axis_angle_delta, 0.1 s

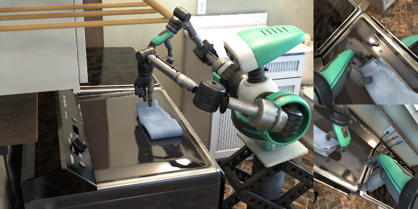R 383 -345 1136, -2 0 -100, 100 1 -2, 68, tips 15 5 124, 21 88 125, 4 88 126, -12 89 122, -28 90 109. L 482 -164 1013, 3 38 -93, 8 92 38, 52, tips 15 -13 124, 24 -81 125, 6 -80 125, -10 -40 66, -22 -39 60. Base. Camera 860 1333 1734, -24 -87 -43, -97 26 1

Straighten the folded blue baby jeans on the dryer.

right position: 0.0 0.0 0.0; gripper: 6.9; thumb: 0.0 -0.1 0.0; index: 0.0 0.0 0.0; middle: 0.0 0.0 0.0; ring: 0.0 0.1 0.0; little: 0.0 0.0 0.1
left position: -0.1 -0.4 0.2; rotation: -1.00 0.03 0.00 2.1; gripper: 5.2; thumb: 0.0 0.0 0.0; index: 0.0 0.0 0.0; middle: 0.0 0.0 0.0; ring: 0.0 0.0 0.0; little: 0.0 0.0 0.0
base: 0.0 0.0 0.0
